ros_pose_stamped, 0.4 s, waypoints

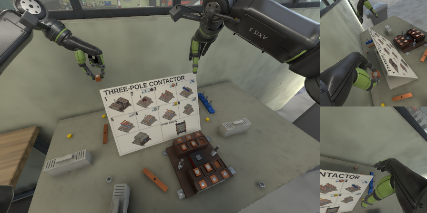R 580 -80 325, 0 0 -100, 100 0 0, 96, tips 15 -12 123, 21 106 124, 4 106 125, -13 107 122, -28 104 102. L 489 283 304, -20 -11 -97, -46 89 -1, 5, tips 15 -31 124, 16 -59 125, 6 -44 63, -10 -42 56, -22 -41 52. Base. Camera 106 10 535, 71 7 -70, 9 -100 0
right_pose: {position: {x: 0.5803, y: -0.0804, z: 0.3253}, orientation: {x: -0.707, y: -0.707, z: 0.002, w: 0.000}}
right_gripper: {position: 0.0960}
right_thumb: {thumb_x: 0.0149, thumb_y: -0.0120, thumb_z: 0.1231}
right_index: {index_x: 0.0211, index_y: 0.1056, index_z: 0.1242}
right_middle: {middle_x: 0.0039, middle_y: 0.1063, middle_z: 0.1253}
right_ring: {ring_x: -0.0126, ring_y: 0.1067, ring_z: 0.1216}
right_little: {little_x: -0.0282, little_y: 0.1044, little_z: 0.1022}
left_pose: {position: {x: 0.4895, y: 0.2827, z: 0.3039}, orientation: {x: 0.237, y: -0.965, z: 0.032, w: 0.111}}
left_gripper: {position: 0.0054}
left_thumb: {thumb_x: 0.0151, thumb_y: -0.0312, thumb_z: 0.1240}
left_index: {index_x: 0.0157, index_y: -0.0591, index_z: 0.1250}
left_middle: {middle_x: 0.0064, middle_y: -0.0441, middle_z: 0.0630}
left_ring: {ring_x: -0.0104, ring_y: -0.0419, ring_z: 0.0562}
left_little: {little_x: -0.0217, little_y: -0.0411, little_z: 0.0515}
base: {forward: 0.0000, left: 0.0000, turn_left: 0.000}

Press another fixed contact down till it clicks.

right_pose: {position: {x: 0.5802, y: -0.0804, z: 0.3254}, orientation: {x: -0.707, y: -0.707, z: 0.002, w: 0.000}}
left_pose: {position: {x: 0.4296, y: 0.1312, z: 0.3085}, orientation: {x: 0.228, y: -0.967, z: 0.029, w: 0.112}}
left_gripper: {position: 0.0000}
left_thumb: {thumb_x: 0.0160, thumb_y: -0.0426, thumb_z: 0.1203}
left_index: {index_x: 0.0176, index_y: -0.0478, index_z: 0.1210}
left_middle: {middle_x: 0.0063, middle_y: -0.0441, middle_z: 0.0629}
left_ring: {ring_x: -0.0101, ring_y: -0.0418, ring_z: 0.0564}
left_little: {little_x: -0.0212, little_y: -0.0408, little_z: 0.0522}
base: {forward: 0.0001, left: 0.0001, turn_left: 0.000}
